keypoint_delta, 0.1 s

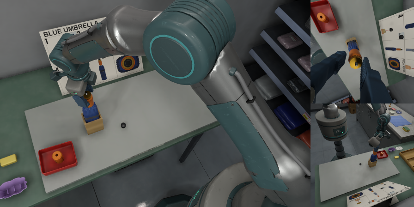R -151 730 480, 4 98 20, 16 -21 96, 41. Base. Camera 1015, 10 85 52, 99 -12 0

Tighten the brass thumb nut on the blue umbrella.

R503500502502500499468501500 B500500500
